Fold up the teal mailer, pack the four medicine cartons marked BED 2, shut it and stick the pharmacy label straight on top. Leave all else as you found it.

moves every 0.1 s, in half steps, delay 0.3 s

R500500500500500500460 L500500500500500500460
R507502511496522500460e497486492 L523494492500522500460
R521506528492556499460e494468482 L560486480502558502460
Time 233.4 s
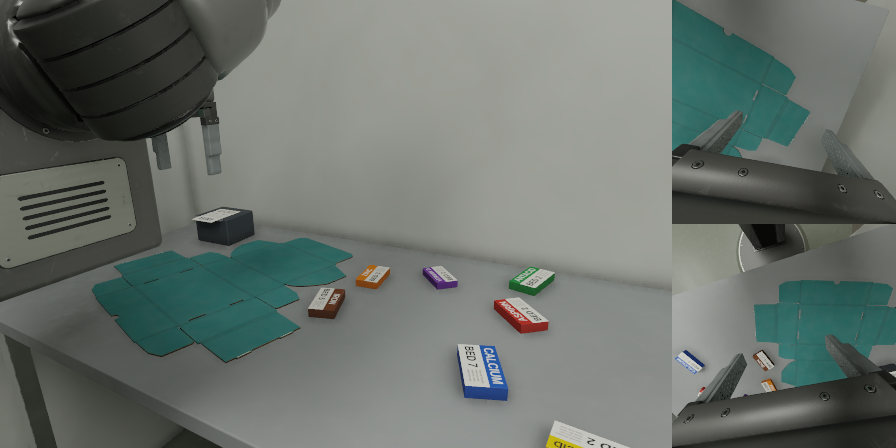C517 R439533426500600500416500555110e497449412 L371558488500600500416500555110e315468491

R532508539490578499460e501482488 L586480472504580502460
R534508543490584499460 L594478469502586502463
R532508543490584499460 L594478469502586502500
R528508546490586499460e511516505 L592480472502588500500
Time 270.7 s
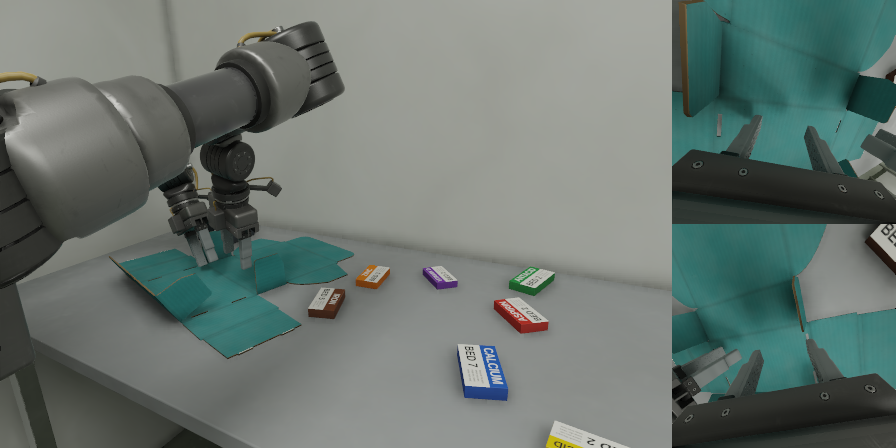C517 R447583462494598520564519426060e485497401 L421596484533591475560459431060e346513468

R527502508 L495528490
L500518498
hold
hold
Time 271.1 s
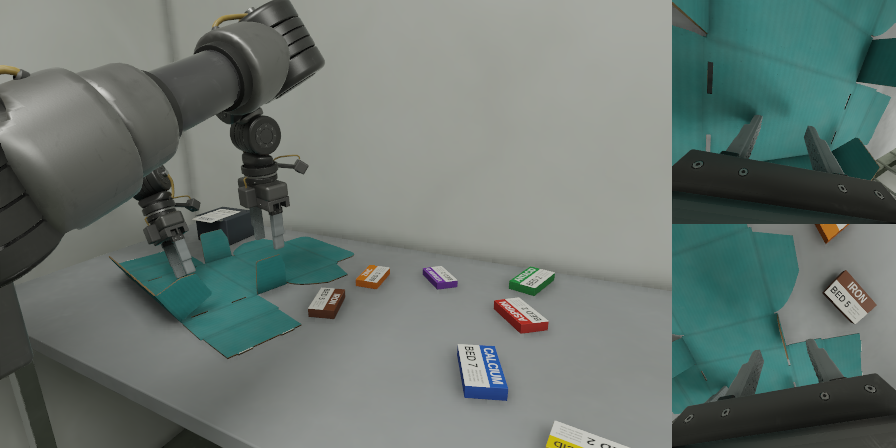C517 R463578464502600507565504424060e480493403 L413599474534591475560459431060e334515471

hold
hold
R501526506495498511500
R501550512492496521500
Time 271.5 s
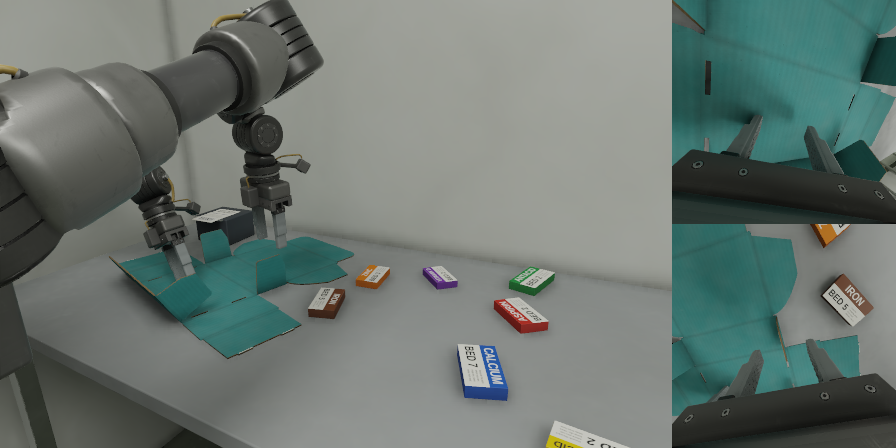C517 R463577464503600507565503424060e480492403 L413600474534591475560459431059e334516471

R503560514490496525500
R503552510492496523500
R499544506492498519500
R496534502491498513500
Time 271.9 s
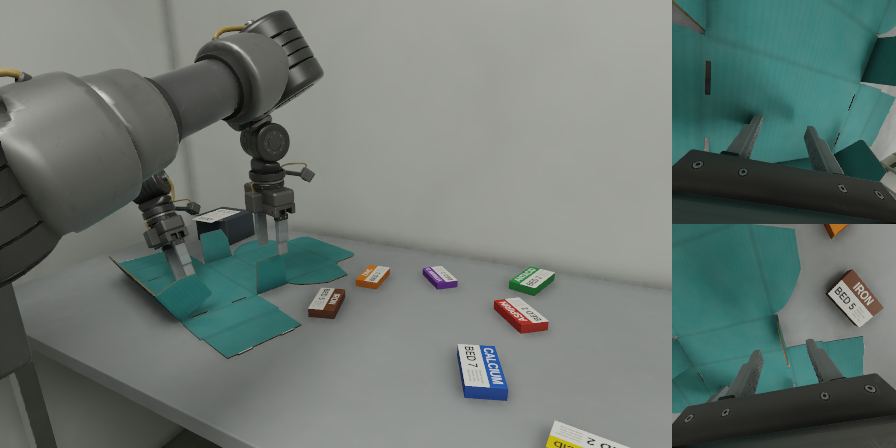C517 R463583465495600504566506425060e480497404 L413600474534591475560459431059e334516471

R496518502493498507500
hold
hold
R502502500
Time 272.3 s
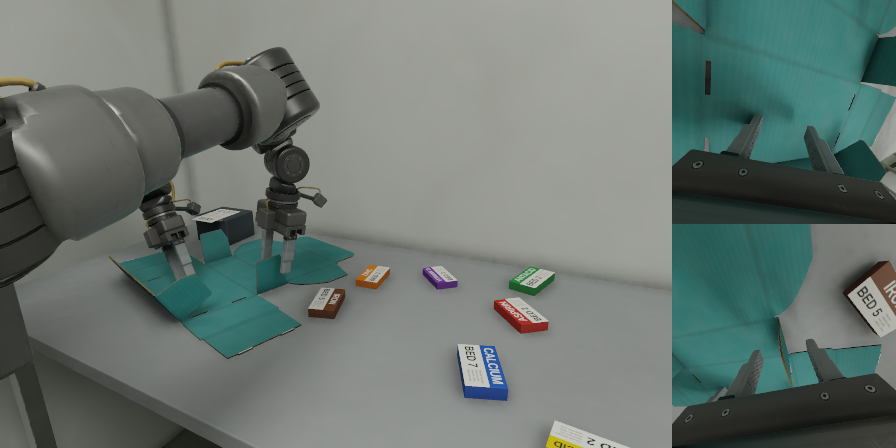C517 R463592467481598497567510426060e477507408 L413600474533591475560459431059e334516471

hold
hold
hold
R502502500
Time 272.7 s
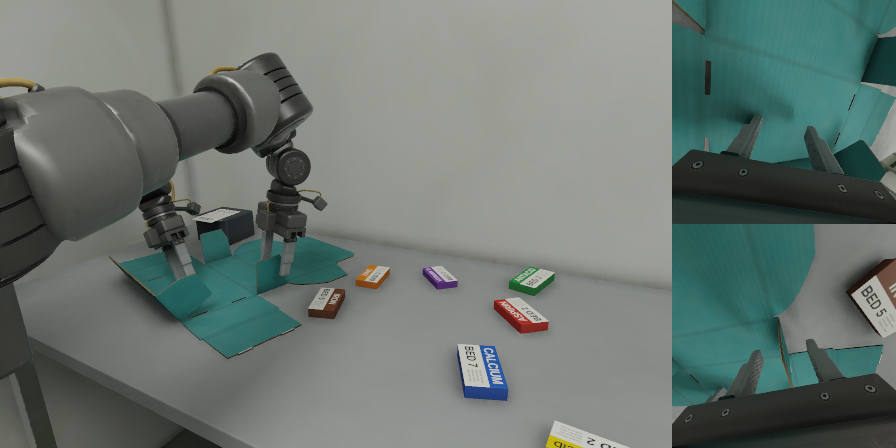C517 R463593467480598495567510426060e475508409 L413600474533591475560459431059e334516471

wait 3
R500500500500500500460
R500500500500500500460
R500500502500500500460
R500502502500500500460
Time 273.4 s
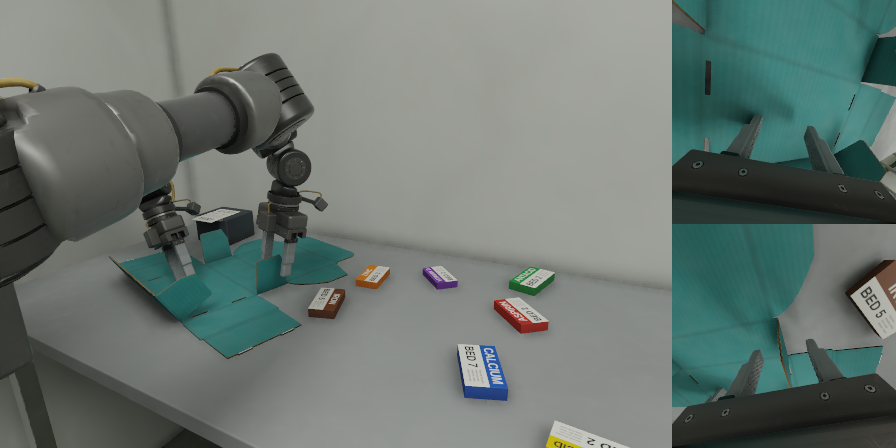C517 R463593466481598495567510426060e475508409 L413600474533591475560459431059e334516471

R500502502500500500469
hold
R500500500
hold
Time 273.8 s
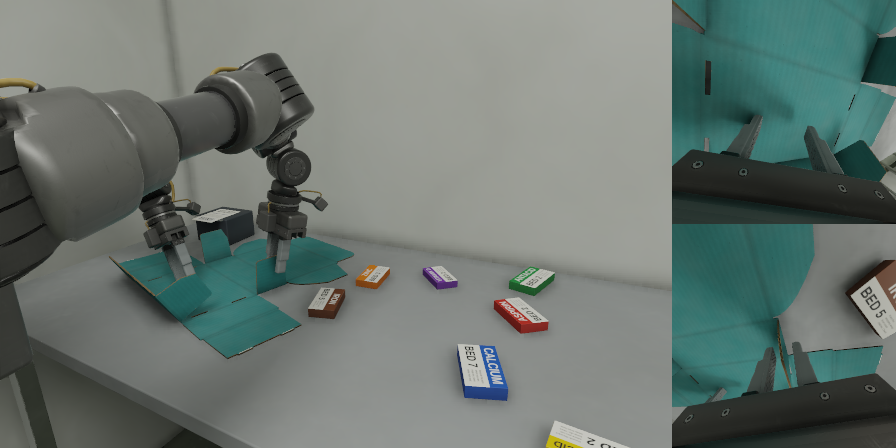C517 R463593467481598495567510426020e475508409 L413600474533591475560459431059e334516471

R498498496503500494500
R491494493510500479500e523470484
R487490491515500468500
R485490489519500466500
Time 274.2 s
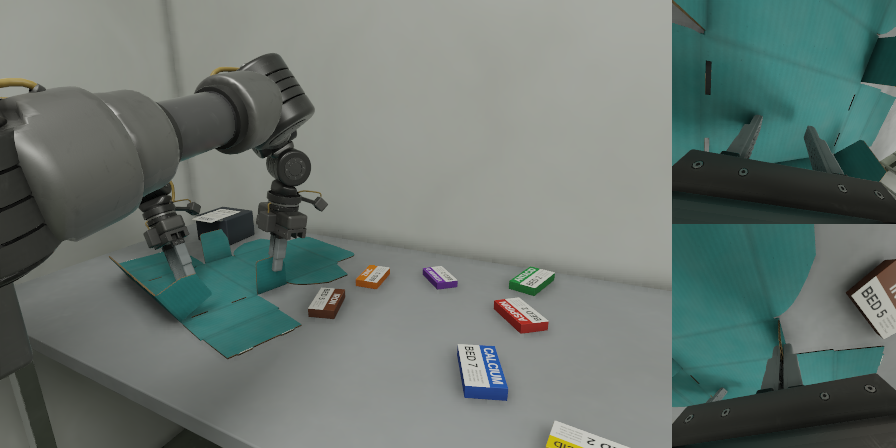C517 R463593467480598496566510426002e476508408 L413600474533591475560459431059e334516471

R485492491519500466500
R485492491519500468500
R483494489517500466500
R483496489519502466500
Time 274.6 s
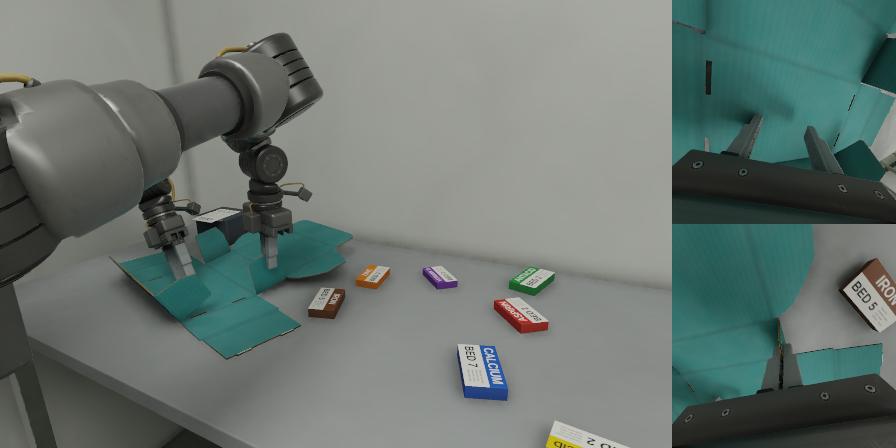C517 R461591465500600507567505426002e479501405 L413600473533591475560459431059e334516471

R481498490519502466500
R481500490517502468500e438488522
R481502490517504468500e418482524
R481504490519504468500e410490524
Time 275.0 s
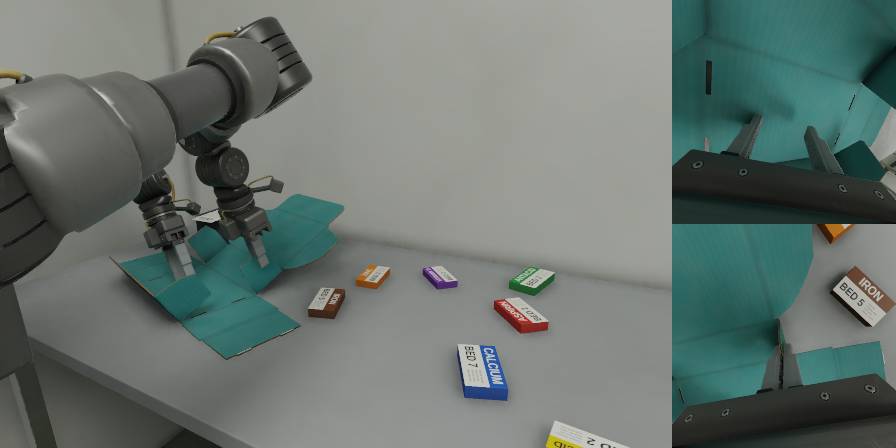C517 R457589463525594521565499424002e474497407 L413600473533591475560459431059e334516471

R481506490517504468500e404500523
R483508489517506468500e392510522
R487508493514504477500e415512514
R494508497e458508506
